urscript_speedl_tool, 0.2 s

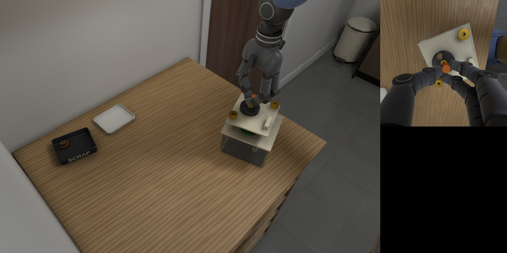R 195 543 612, -1 100 0, 64 1 -76, 3, tips 0 -13 176, 15 20 178, -15 6 177. Base. Camera 754, 2 74 67, 100 -3 0

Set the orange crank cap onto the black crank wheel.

speedl(in_tool([0.004, -0.009, 0.009, 0.00, 0.00, 0.00]), a=5)
rq_move(255)
set_thumb([0.000, 0.000, 0.000])
set_index([0.000, 0.000, 0.000])
set_middle([0.000, 0.000, 0.000])
set_base([0.000, 0.000, 0.00])
